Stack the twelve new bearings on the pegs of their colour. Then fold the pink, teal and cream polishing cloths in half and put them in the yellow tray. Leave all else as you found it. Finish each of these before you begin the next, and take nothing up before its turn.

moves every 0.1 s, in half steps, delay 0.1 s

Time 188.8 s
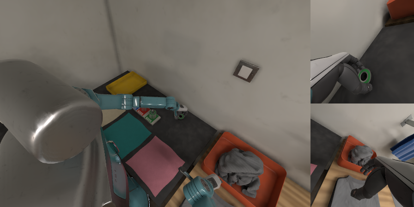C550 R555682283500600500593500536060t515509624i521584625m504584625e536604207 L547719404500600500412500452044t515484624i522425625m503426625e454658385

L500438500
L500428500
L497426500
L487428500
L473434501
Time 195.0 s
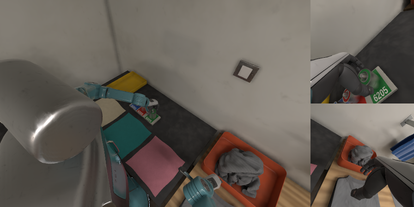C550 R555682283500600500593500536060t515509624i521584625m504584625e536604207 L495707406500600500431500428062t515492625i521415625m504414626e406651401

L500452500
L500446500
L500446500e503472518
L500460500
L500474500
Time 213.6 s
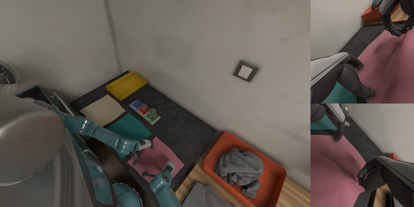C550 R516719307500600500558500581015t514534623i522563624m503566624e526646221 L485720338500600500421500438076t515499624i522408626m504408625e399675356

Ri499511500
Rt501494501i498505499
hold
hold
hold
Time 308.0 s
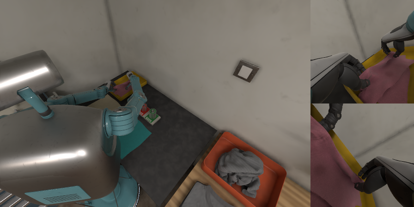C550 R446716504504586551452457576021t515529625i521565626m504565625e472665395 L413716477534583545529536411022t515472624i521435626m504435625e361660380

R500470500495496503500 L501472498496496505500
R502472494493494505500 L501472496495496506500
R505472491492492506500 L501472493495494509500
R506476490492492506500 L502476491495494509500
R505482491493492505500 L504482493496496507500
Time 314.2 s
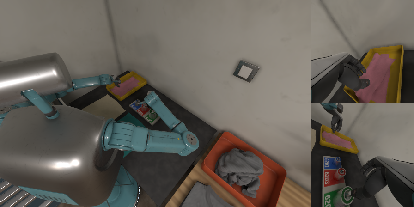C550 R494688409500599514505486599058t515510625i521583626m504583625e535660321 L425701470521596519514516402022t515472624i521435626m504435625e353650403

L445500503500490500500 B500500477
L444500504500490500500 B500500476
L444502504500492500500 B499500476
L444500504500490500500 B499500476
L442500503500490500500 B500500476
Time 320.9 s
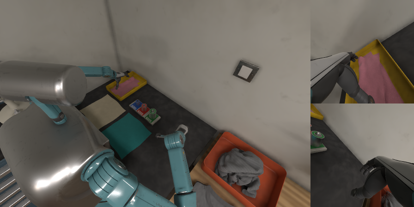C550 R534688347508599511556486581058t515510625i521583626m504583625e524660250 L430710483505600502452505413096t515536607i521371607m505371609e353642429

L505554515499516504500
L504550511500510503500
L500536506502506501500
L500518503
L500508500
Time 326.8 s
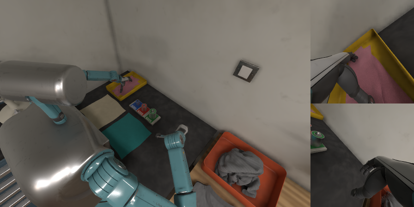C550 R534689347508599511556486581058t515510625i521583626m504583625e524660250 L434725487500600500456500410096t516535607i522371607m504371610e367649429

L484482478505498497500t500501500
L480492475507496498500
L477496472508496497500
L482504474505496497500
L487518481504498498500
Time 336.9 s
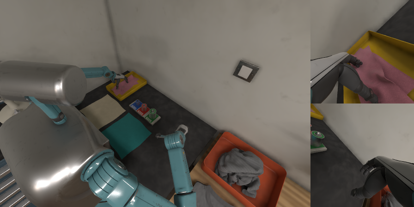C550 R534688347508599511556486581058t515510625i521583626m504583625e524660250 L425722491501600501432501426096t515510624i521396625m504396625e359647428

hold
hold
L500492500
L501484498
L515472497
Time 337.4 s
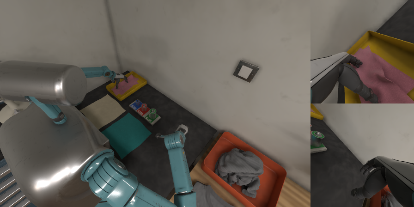C550 R534689347508599511556486582058t515510625i521583626m504583625e524660250 L425720492500600500432500427096t515510624i521396625m504396625e358646429

L532464493500502500500
L549472486
L558484484500504500500
L564492484500504500500
L561492487500504500500
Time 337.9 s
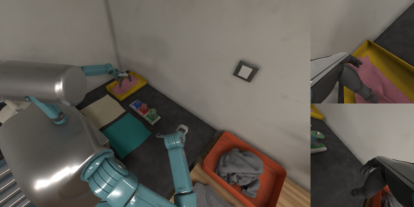C550 R534688347508599511556486581058t515510625i521583626m504583625e524660250 L437714488500600500430500429096t515510624i521396625m504396625e365645430

L547494488
L528496492500502500500
L511498496
hold
L500500500
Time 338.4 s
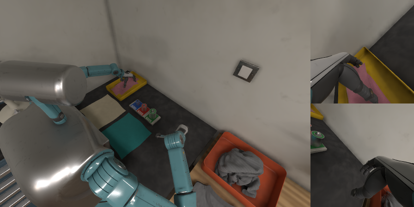C550 R534688347508599511556486581058t515510625i521583626m504583625e524660250 L444713486500600500429500430096t515510624i521396625m504396625e369646430

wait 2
Lt500503499i500495498m500498499
Lt499512495i500486493m500491495
Lt498519490i500476486m500482490
Lt501521486i500482487m500480488
Lt499514488i500489490m500487491
Li500495494m500490492
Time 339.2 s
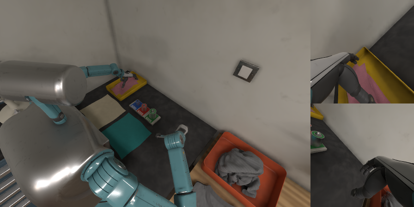C550 R534688347508599511556486581058t515510625i521583626m504583625e524660250 L444713486500600500429500430096t515531612i521374612m504377615e369646430

Lt500503496
hold
Lt501497503i500504503m501504503
L500502500t501491508i500510508m501510508
L500504500t500488510i500512510m500512510
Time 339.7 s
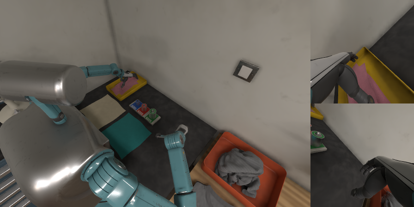C550 R534688347508599511556486581058t515510625i521583626m504583625e524660250 L444714486500600500429500430096t515532610i521375611m504374612e369646430

L501506498t500490507i500512509m500512509
L500506500t500493504i500512508m500512508
L500508500t500496502i500507504m500506503
L500508500t500496502i500505503m500505503
L502506501t500496502m500502501
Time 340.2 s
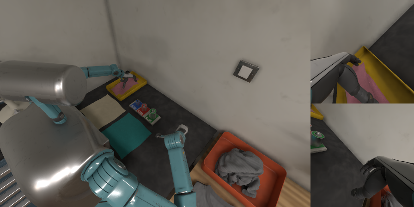C550 R534688347508599511556486581058t515510625i521583626m504583625e524660250 L444715486500600500429500430096t515521618i521389621m504389623e370646430

L502506501i500502501
L500506500t500500499i500505501m500503500
L500508500t500500501i500501500m500501500
L500508500t500499500
L501506498t500495502i500501501m500501501
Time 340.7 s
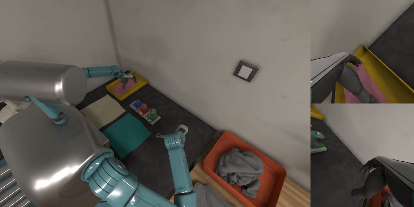C550 R534688347508599511556486581058t515510625i521583626m504583625e524660250 L444717486500600500429500430096t515518620i521393623m504392624e371647429

L500506500t500499500i500498499m500499500
L500508500t500497501i500501500m500501500
Lt500501500i500498499m500499499
Lt501500500i500501500m500501500
Lt500496501i500503501m500501500
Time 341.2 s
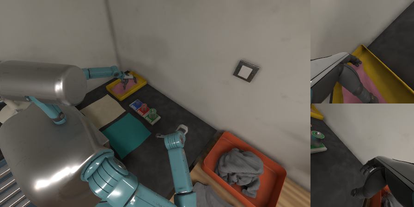C550 R534688347508599511556486581058t515510625i521583626m504583625e524660250 L444719486500600500429500430096t515515621i521392623m504392624e371648429

Lt500492502i500506502m500503501
hold
hold
L500502500t500507498i500494498m500497499
L500504500t500508498
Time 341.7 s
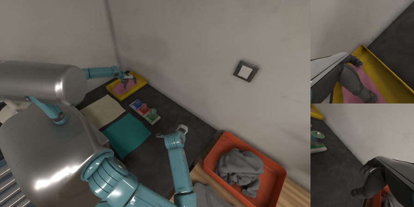C550 R534688347508599511556486581058t515510625i521583626m504583625e524660250 L444718486500600500429500430096t515508623i521398624m504394624e371648429

L503508500t500506499
L504510498
L505512497501502498500
L504512498
L503508500
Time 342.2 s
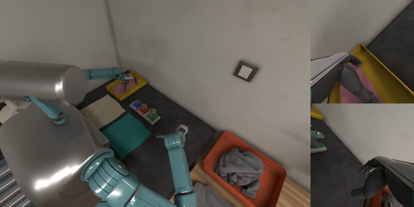C550 R534688347508599511556486581058t515510625i521583626m504583625e524660250 L445721486501600500428501430096t515515622i521391622m504391623e372649429

L503506500
hold
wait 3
L500502500
L500504500
L500506500
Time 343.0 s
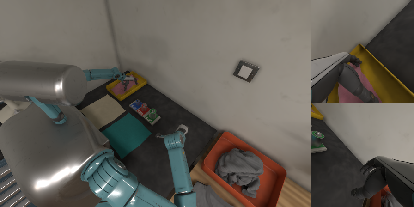C550 R534688347508599511556486581058t515510625i521583626m504583625e524660250 L446722486501600501428501431096t515515622i521391622m504391623e373650429

L500506500
hold
L500506500m500499501
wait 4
Lt501501499i500498500m500499500
L499506502499498502500i500498499m500499499
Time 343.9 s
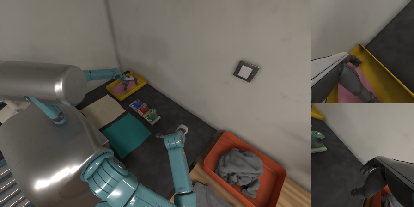C550 R534688347508599511556486581058t515510625i521583626m504583625e524660250 L446723486501600501428502431096t515516621i521391622m504390624e373651428

L500506503t501503497i500498498m500497498
L500506503499496502500t500503498
L500506503t500504497i500497498m500496498
L500506503499496502500t500502499
L502504504t500502499i500497498m499496497
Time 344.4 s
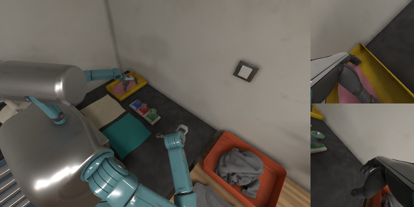C550 R534688347508599511556486581058t515510625i521583626m504583625e524660250 L446723487501600501430501429096t516520618i521388620m504385621e374651428

L502504504499498502500t501501500
L502504504500496500500t500503499i500496498m499497497
L502504504500496500500
L500506503t498504497i500497498m500498498
L500504503500496500500m501500500
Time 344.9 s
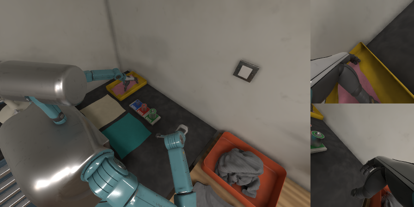C550 R534688347508599511556486581058t515510625i521583626m504583625e524660250 L446724488500600501432501427096t516523617i522384618m503381617e376651428

L500504506t499504497i500497498m501499500
L502504504500496500500t500503498m500499500
L502506504t501502498i500497498m500497498
L500506503500498500500t501500499
L499506504500496500500t501501499i500497497m500496497
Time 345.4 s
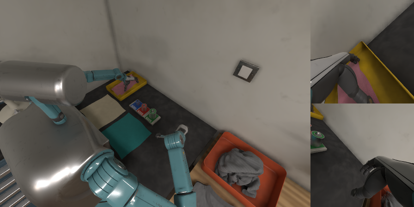C550 R534688347508599511556486581058t515510625i521583626m504583625e524660250 L447725489501600501434501425096t515529612i522380615m504378615e377652428

L499504504
L502504504499496502500t500503499i500497498m500496497
L502504504
L502506504500498500500t500504498i499497498m500496497
L500506506501496498500t501503497
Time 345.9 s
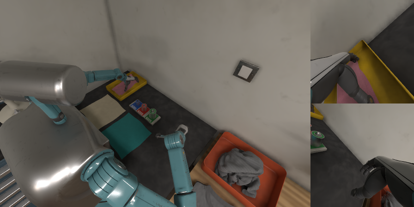C550 R534688347508599511556486581058t515510625i521583626m504583625e524660250 L447725490500600500436500423096t515532611i522376612m504373611e379652427

Lt501503496i500497497m500497497
L499504504500496500500t501502497
Lt500501498m500500499
L500502503m500502501
Lt500498502i500501501m500501501
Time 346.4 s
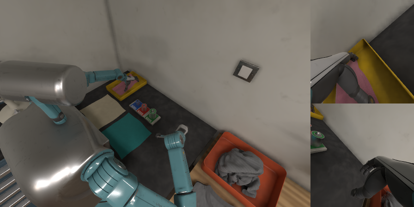C550 R534688347508599511556486581058t515510625i521583626m504583625e524660250 L447726491500600500438500421096t516536606i521373609m504370608e380653427

Lt500495504i500503502m500502501
Lt500492506i500505503m500502501
hold
Lt500495504
hold
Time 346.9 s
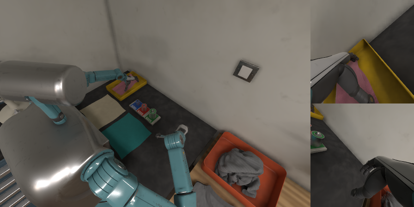C550 R534688347508599511556486581058t515510625i521583626m504583625e524660250 L447726491500600500438500421096t515533609i521376611m504372609e381653427

Lt500497502i499500500
L503504497501502498500t500498501i500499500
L504504495501504498500t500499501
L507504492500506500500
L509504489500508500500t501500500i500499499m500499500
L509504487501510498500m500500501
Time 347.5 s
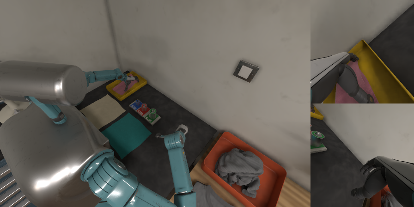C550 R534688347508599511556486581058t515510625i521583626m504583625e524660250 L447726490500600500436500423096t515533609i521375611m504372609e381653427

L509504487501510498500
L508502488500510500500
L505504491500508500500t500499501
L502504494
Li500501501
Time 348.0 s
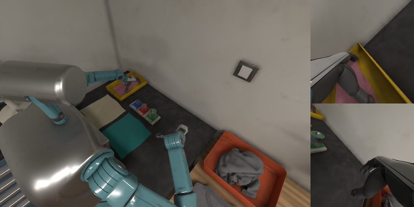C550 R534688347508599511556486581058t515510625i521583626m504583625e524660250 L449726487500600500430500428096t515533608i521375610m504371610e380653427

Li500500501
hold
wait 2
L500494500
L500484500
L500462500
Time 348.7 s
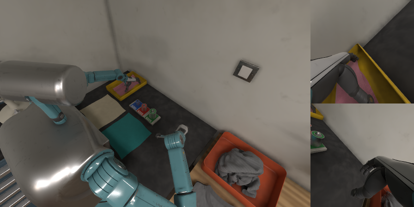C550 R534689347508599511556486581058t515510625i521583626m504583625e524660250 L450725487500600500430500429096t515533609i521375611m504372610e379653427

L498444496t500499502i500504503m500503502
L493440484501496498500t500493506i500510507m500508507
L489446470503492497500t500489508i500513509m500512509
L484452460503490497500t500490507i500513509m500512509
L484456454501488498500t501493504i500512507m500512508
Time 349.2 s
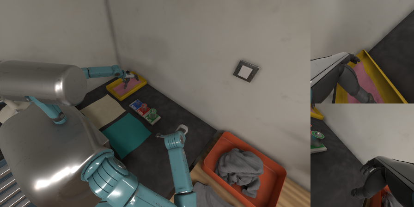C550 R534688347508599511556486582058t515510625i521583626m504583625e524660250 L448712482502600502433503426096t515525616i521385619m504381618e370647430

L485458453501488498500i500507504m500512506
L484460452503488497500t500497502i500506502m500506503
L482462453504488498500t500494504m500505502
L482462453501488498500t500492504
L484460452501490498500e473480498
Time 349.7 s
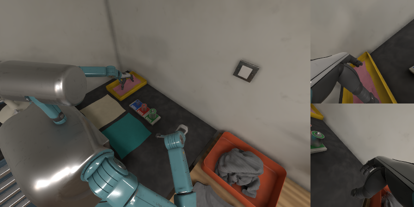C550 R534688347508599511556486582058t515510625i521583626m504583625e524660250 L443700470504600506442507419096t515516621i521400626m504394625e357643429

L485462453501490498500i500498499
L487470465501492498500t500494501i501500500m500502500
L491482479500494500500t500501500i500496499m500499500
L498492490500498500500t500501500i500494498m500500499
Lt500501500
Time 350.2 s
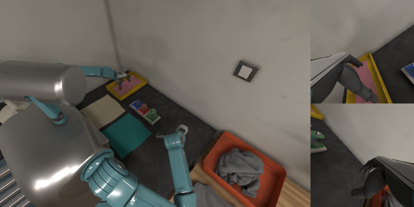C550 R534688347508599511556486582058t515510625i521583626m504583625e524660250 L440693461505600507448509415096t515511623i521400626m504396626e352640429

hold
hold
R492502503t500499500i500501500m500501500 L502502491t500499500i500499499m500504500
R481504510499502502500 L504502480500502500500t500494501i500504500m500510501
R463508518 L506500463499506502500t500489501i500507500m500513501
R447512525496504502500 L507500446499510502500t500486500m500513500
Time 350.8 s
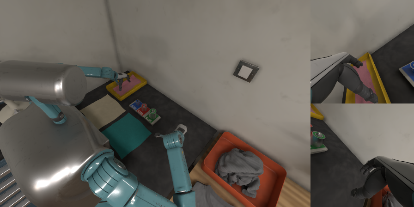C550 R533689348507599511557487581059t515509625i521584626m504584625e523661251 L440693459505600507447509415092t515508624i521403627m504400625e352640429

R434516530496504502500 L510502430499512502500t500489500i501503498m500511500
R425518535496504502500 L511504423496512502500t499491500i501505499m500505500
R422522536495504503500 L511502420496512502500i500507499m500503500
R422522536495504503500 L510504421497512503500t500496500i500499500
R422522536496502505500 L510506421497512503500t501500500i500500499e517504504
